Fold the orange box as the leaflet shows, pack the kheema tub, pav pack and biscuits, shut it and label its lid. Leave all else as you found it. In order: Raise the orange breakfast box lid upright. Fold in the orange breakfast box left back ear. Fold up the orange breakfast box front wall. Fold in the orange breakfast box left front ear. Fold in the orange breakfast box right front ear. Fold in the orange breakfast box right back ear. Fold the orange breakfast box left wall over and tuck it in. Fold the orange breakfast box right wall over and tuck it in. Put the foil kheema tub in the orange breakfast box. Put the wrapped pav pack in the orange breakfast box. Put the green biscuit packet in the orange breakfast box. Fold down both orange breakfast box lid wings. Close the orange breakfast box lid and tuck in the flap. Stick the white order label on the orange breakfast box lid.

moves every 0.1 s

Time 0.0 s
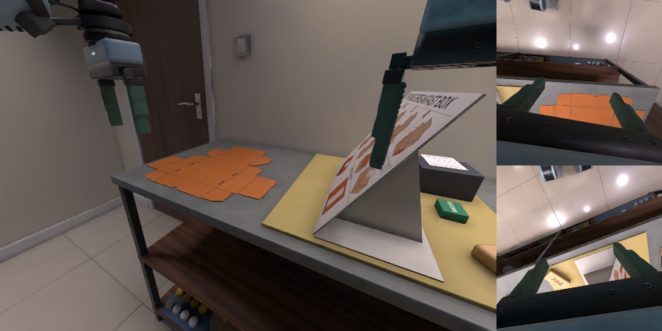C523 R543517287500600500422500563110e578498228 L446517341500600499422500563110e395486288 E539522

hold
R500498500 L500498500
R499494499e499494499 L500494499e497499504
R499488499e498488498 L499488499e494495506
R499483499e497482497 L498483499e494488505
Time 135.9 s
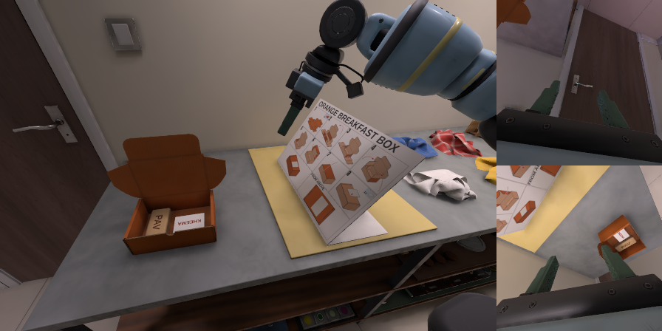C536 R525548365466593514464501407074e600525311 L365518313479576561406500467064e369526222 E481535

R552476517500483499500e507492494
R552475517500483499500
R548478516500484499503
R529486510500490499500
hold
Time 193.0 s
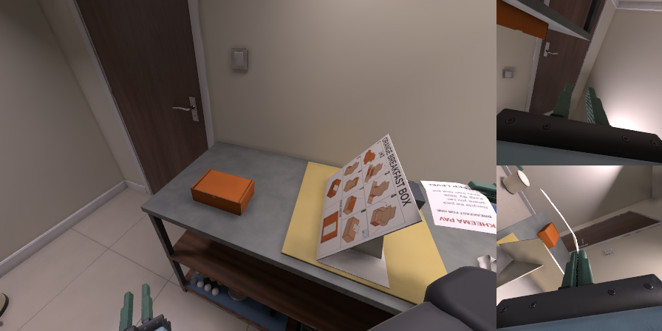C536 R602559318413504549504401516000e632597230 L440618299458507591410511458024e401619205 E481535

B534538462
B534538462
B534539463
B534539464
B534538465
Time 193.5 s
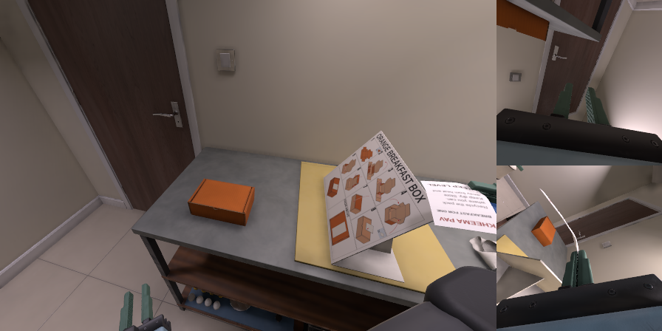C536 R602559318413504549504401516000e632597231 L440618299458507591410511458024e401619205 E481535

B533537465
B532536465
B531535466
B531534467
B530534468
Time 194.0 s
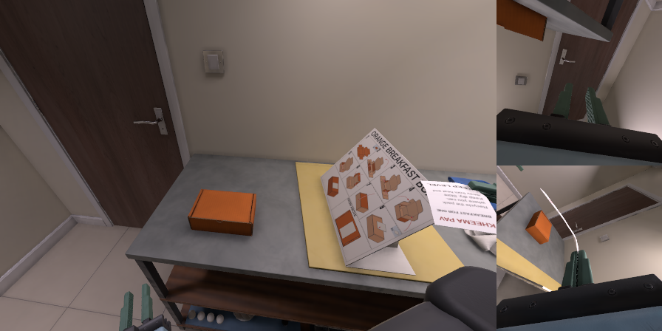C536 R602559318413504549504401516000e632597231 L440618299458507591410511458024e400619206 E481535

B529533469
B528532470
B527531471
B525530472
B524528473
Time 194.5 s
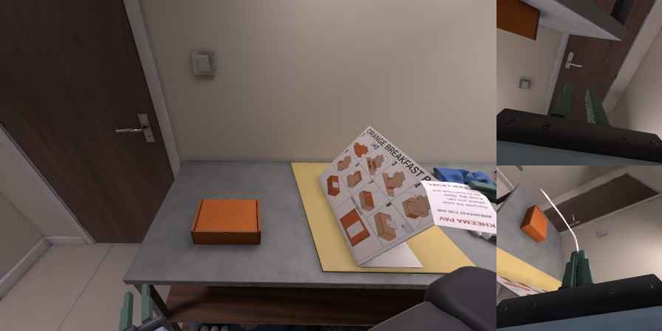C536 R602559318413504549504401516000e632597230 L440618299458507591410511458024e400619206 E481535

B523526475
B522525477
B521524478
B519522479
B517520480
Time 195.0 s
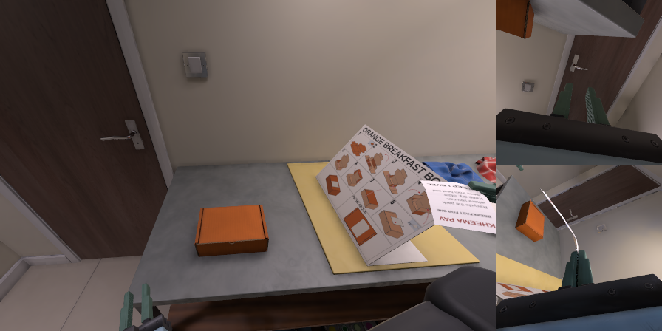C536 R602559318413504549504401516000e631597230 L440618299458507591410511458024e400619206 E481535

B516519482
B515517484
B513515486
B511513488
B510512490
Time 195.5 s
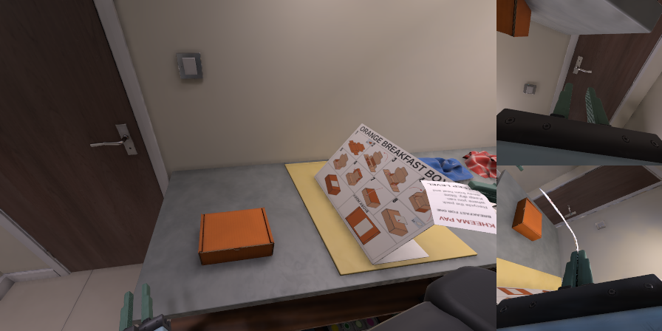C536 R602559318413504549504401516000e631597230 L440618299458507591410511458024e399619207 E481535

B508510491
B506507493
B504505495
B503504497
hold
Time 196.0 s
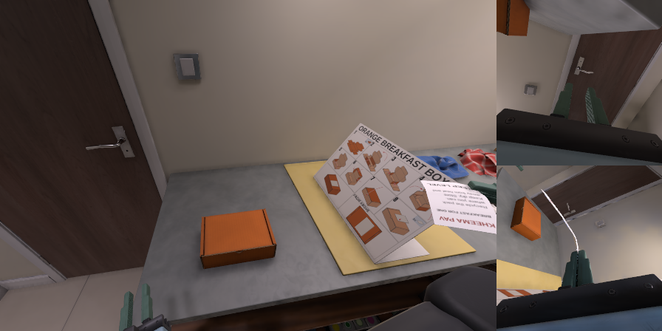C536 R602559318413504549504401516000e630597230 L440618299458507591410511458024e398619208 E481535

hold
hold
hold
hold
hold
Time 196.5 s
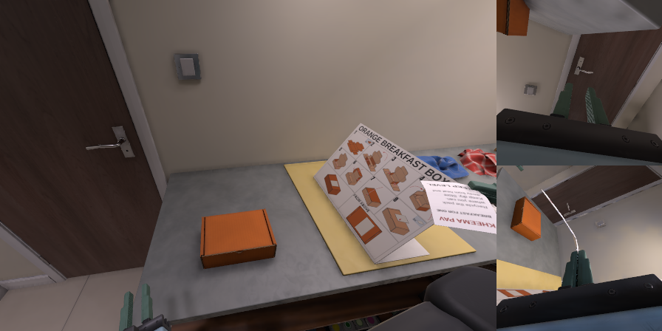C536 R602559318413504549504401516000e630597230 L440618299458507591410511458024e398619208 E481535

hold
R480514504501497499500 L513500519494510505500
R460528508503494499500 L525499537487520510500
R452534510503493498500 L528499544485523512500e488485538
R452534510503494498500 L529500543485523512500e488480542
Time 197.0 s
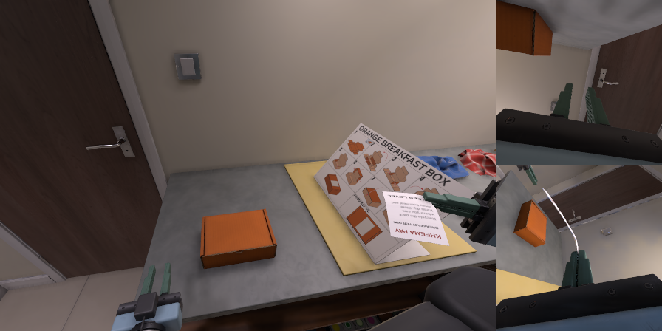C536 R586570321409505542501401512000e627602231 L450618314482519597402492483024e395615217 E481535

R453533509503494498500 L530500542485524512500e489477544
R453533508503493498500 L530500541484524512500e491472546
R453534509503493498500 L528501537484524512500e491467546
R453533510503493498500 L525498532484524512497
R454531511503493498500 L521498524484524512500
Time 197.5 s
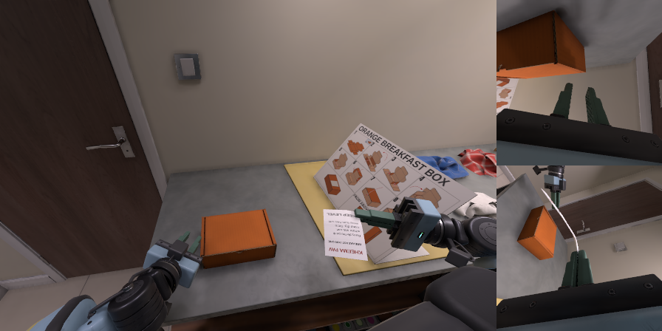C536 R559588327405505530497400506000e621609237 L464618334516545588409472531021e390600242 E481535

R456528512503493498500 L517496517484524512500
R457524514503493498500 L512496509484524512495
R458521516503493497500 L509494503484524512500
R460518517504492497500 L505493497484524512496
R461515519504491498500 L503493493485524512500
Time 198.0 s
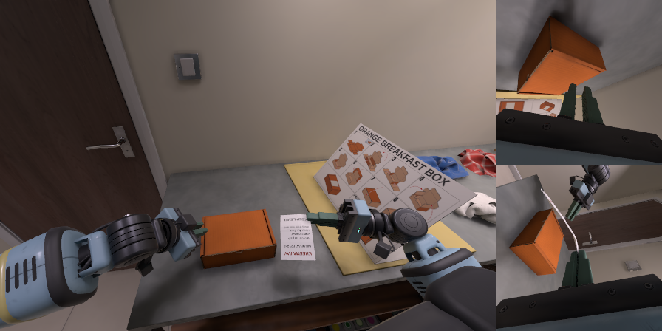C536 R536600335401506515493400498000e615614254 L469615337536573558441470574012e387574258 E481535

R462511521503491498500 L502493490484523512497
R462509521503491498500 L501492490484523512500
R463509522503491498500 L501491490484523512497
R463509522503491497500 L500492490485522511500
R463508522504491498500 L500494493491514506500
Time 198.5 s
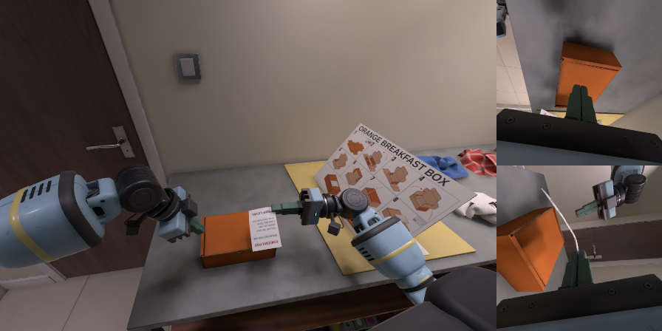C536 R514605347400509498491401491000e602616277 L469610332535591521482485597000e392558268 E481535

R463509522504491498500
R462509521503491498500 L500500499499501500500
R465508520503492498500
R479505512
R494501504501499499500
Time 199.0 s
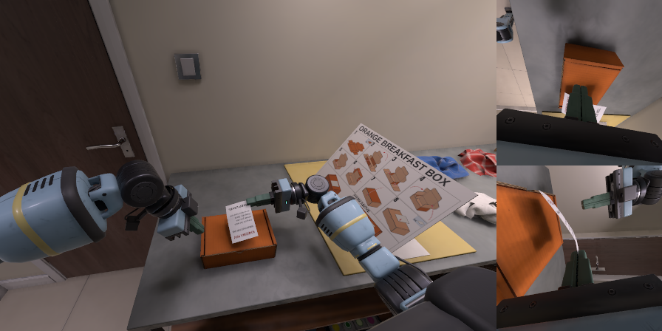C536 R498608355402512485490402485000e584613294 L469610331535592519484487598000e394558268 E481535

R501500500 L501500499
hold
hold
hold
R500500500 L500501500
